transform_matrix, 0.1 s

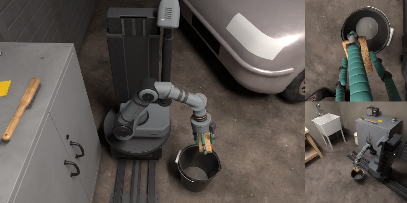R 263 377 403, 16 23 -96, 42 -90 -14, 74. Base. Camera 1006 116 1539, -68 -1 -73, -2 100 0
matrix: 0.894 0.418 0.163 0.263 0.377 -0.897 0.231 0.377 0.242 -0.145 -0.959 0.403; gripper: 0.074
base: 0.000 0.000 0.000

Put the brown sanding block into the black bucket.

matrix: 0.894 0.418 0.162 0.263 0.377 -0.897 0.231 0.377 0.242 -0.146 -0.959 0.384; gripper: 0.066
